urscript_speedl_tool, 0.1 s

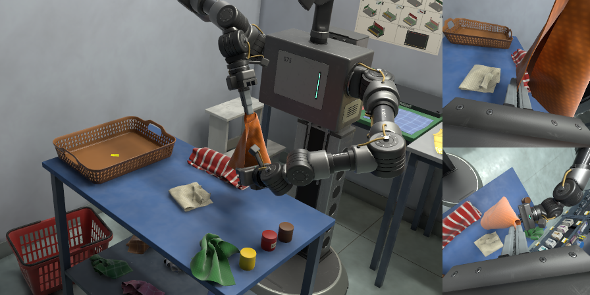R 126 612 1417, 29 89 -35, 36 -44 -82, 2. L 116 806 1379, -44 38 81, 88 0 48, 2. Base. Camera 947, 3 47 88, 100 -7 0

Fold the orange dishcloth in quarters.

speedl(in_tool([-0.019, -0.058, 0.003, -0.12, 0.12, 0.54]), a=5) # right
rq_move(255) # right
speedl(in_tool([0.027, 0.040, -0.121, 0.16, -0.35, -0.06]), a=5) # left
rq_move(255) # left
set_base([0.000, 0.000, 0.00])
